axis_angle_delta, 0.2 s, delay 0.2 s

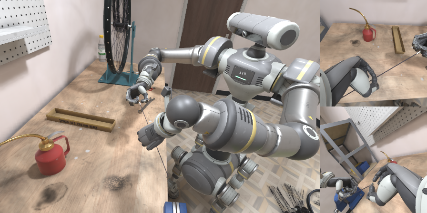R 602 -174 1084, 35 90 -27, 93 -36 0, 5, tips 14 27 91, 15 52 92, 5 36 62, -8 33 56, -18 33 50. L 644 -54 1045, -59 -32 -74, -79 42 45, 0, tips 15 -33 91, 16 -43 92, 6 -37 57, -8 -34 51, -18 -34 47. Camera 938 215 1413, -64 -55 -54, -71 69 13

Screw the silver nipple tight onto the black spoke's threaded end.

right position: 0.0 0.0 0.0; gripper: 0.0; thumb: 0.0 0.5 0.0; index: 0.1 -0.6 0.0; middle: 0.0 0.0 -0.1; little: 0.0 0.0 0.0
left position: 0.0 0.0 0.0; thumb: 0.1 -0.3 -0.1; index: 0.0 0.2 -0.1; middle: 0.0 0.0 0.0; ring: 0.0 0.0 0.0; little: 0.0 0.0 0.0
